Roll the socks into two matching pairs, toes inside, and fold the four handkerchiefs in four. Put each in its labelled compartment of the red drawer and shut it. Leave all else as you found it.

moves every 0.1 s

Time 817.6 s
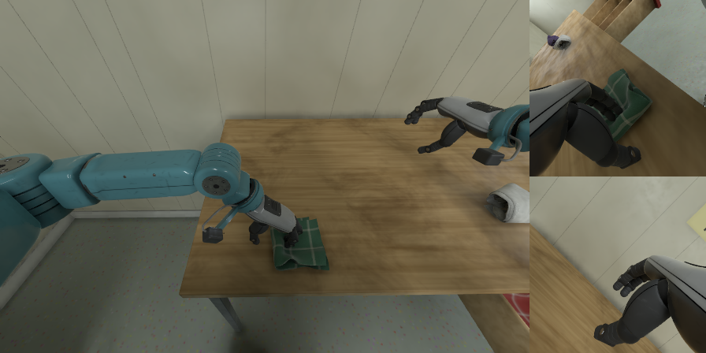C545 R587561347492586550486450585059t515510624i521584625m504584625e623569248 L501602302492600500400492500056t515489624i521418625m504418625e410553297 E500545

L487501500500499500500
L484501499
L484501498
L484501498500500500500
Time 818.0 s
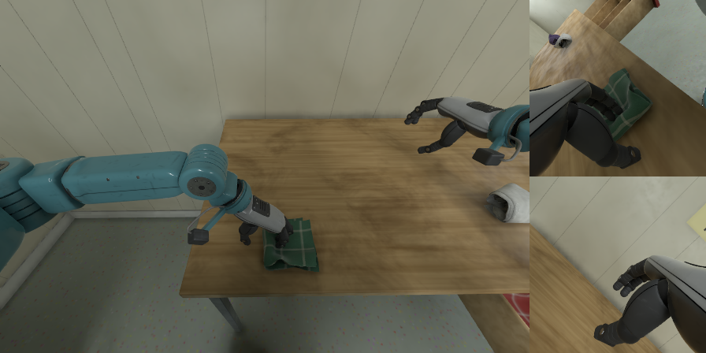C545 R587561347492586550486450585059t515510624i521584625m504584625e623569248 L495602302492600500400492499056t515489624i521418625m504417625e404553295 E500545

L484501498
L484501499500500499500
L484501499
L484501499m501501500
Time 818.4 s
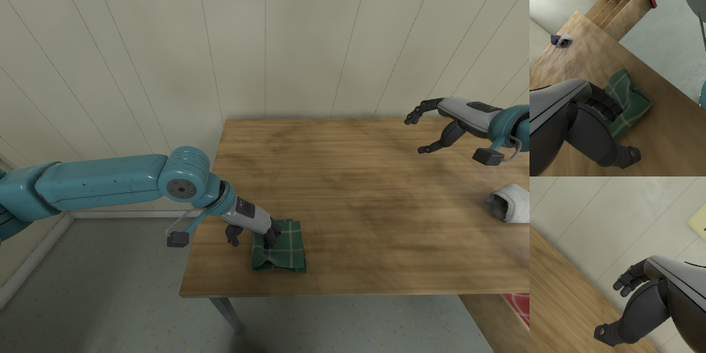C545 R587561347492586550486450585059t515510624i521584625m504584625e623569248 L489602302494600500400494499056t515489624i521418625m504417625e397553291 E500545

L484501498
L484501498500500500500
L484501499
L484501499
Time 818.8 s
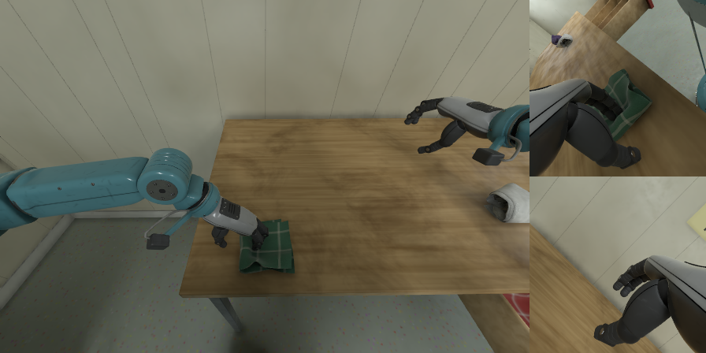C545 R587561347492586550486450585059t515510624i521584625m504584625e623569248 L482602301494600500400494499056t515489624i521418625m505418625e391553287 E500545

L484501499500499500500
L484501499m499500500
L484501499500500500500e487495489
L484501499
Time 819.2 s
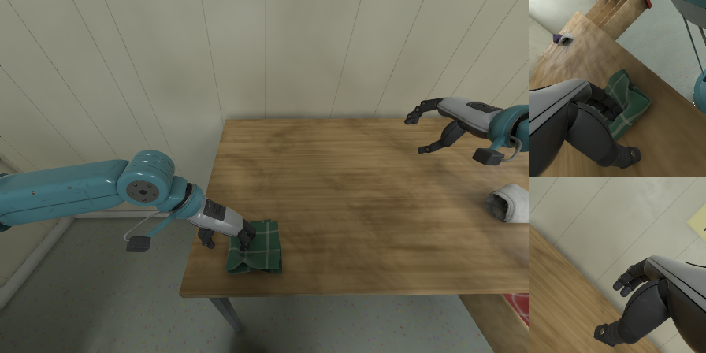C545 R587561347492586550486450585059t515510624i521584625m504584625e623569248 L475602301495600500400495499056t515489624i521418625m504418625e385552282 E500545

L484501499500500499500
L484501499m500501500
L484501498
L484501498
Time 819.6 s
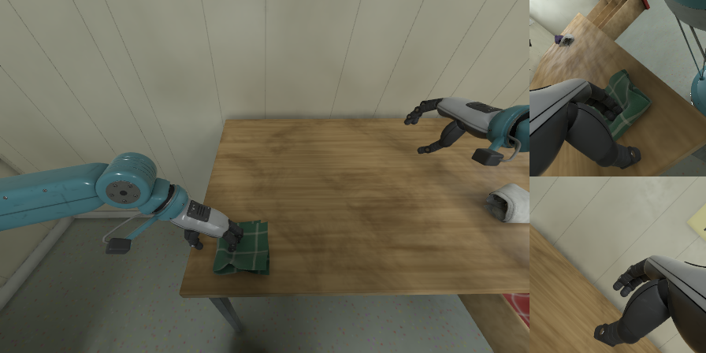C545 R587561348492586550486450585059t515510624i521584625m504584625e623569248 L468602300496600501400496499056t515489624i521418625m504418625e380551276 E500545

L484501499499500500500
L484501499
L485501499500499499500t500498500
L487502500500499496500t500499500
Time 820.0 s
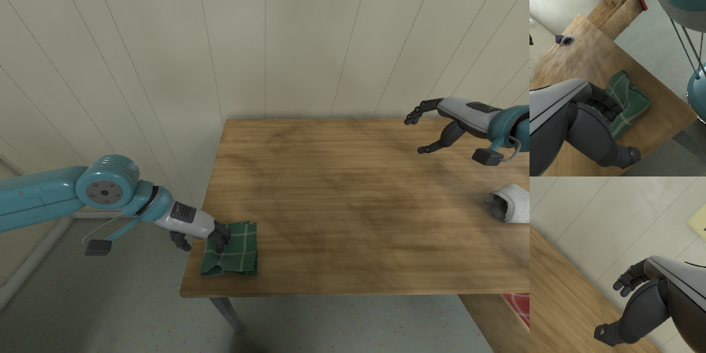C545 R587561348492586550486450585059t515510624i521584625m504584625e623569248 L462603300497600500400497498056t515489624i521418625m504418625e375551271 E500545

L489503500500500492500
L490504500500500490500i500501500m500501500
L491504500500500488500t500499500i500502500m500502500
L491505500501500487500t500495500i500503500m500501500
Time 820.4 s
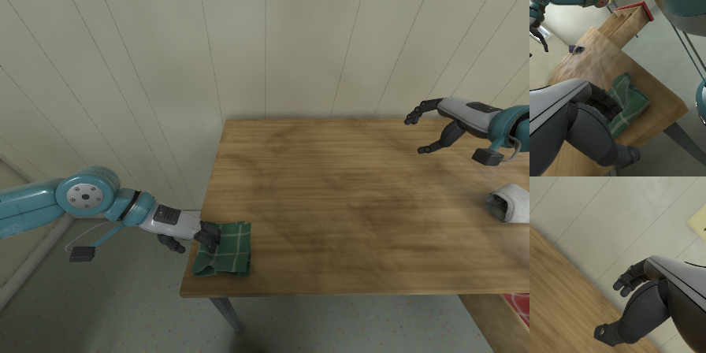C545 R587561348492586550486450585059t515510624i521584625m504584625e623569248 L458604299512599500401512498055t515488624i521418625m504418625e370552262 E500545

L491505501501500487500t500498500i500502500m500502500
L490505501500500487500t500496500i500503500
L491505501500500486500t500492500i500506500m500504500
L491505500500500486500t500499500i500501500m501500500
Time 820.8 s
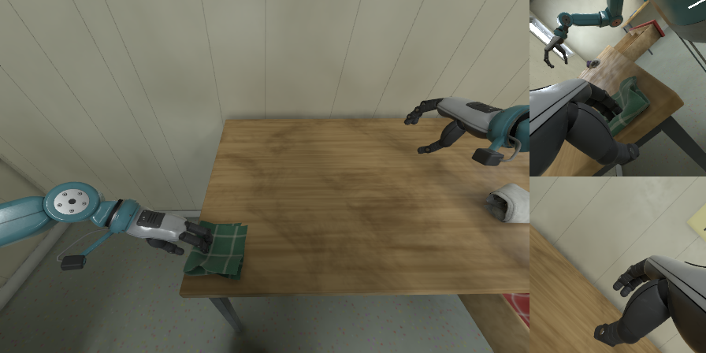C545 R587561348492586550486450585059t515510624i521584625m504584625e623569248 L455605299531595500405531499047t515483624i521421625m504420625e367553254 E500545

L491505500501500486500t500502500m500502500
L491506500501500486500i500499500
L492506500500500485500t500502500i500501500m500503500
L493505500500500485500
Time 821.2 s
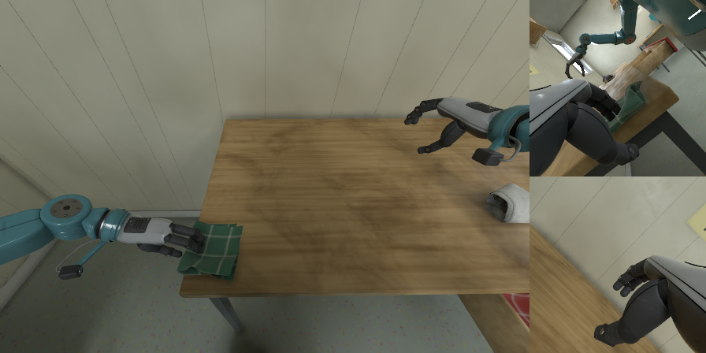C545 R587561348492586550486450585059t515510624i521584625m504584625e623569248 L452607299551586501414551499048t515484624i521421625m504421625e366556249 E500545

L493505500500500485500t500499500i500502500
L493506500501500485500t500496500i500503500m500501500
L494505501501500484500t500499500i500502500m500501500
L494505500501500484500t500495500i500503500m500502500e507527493
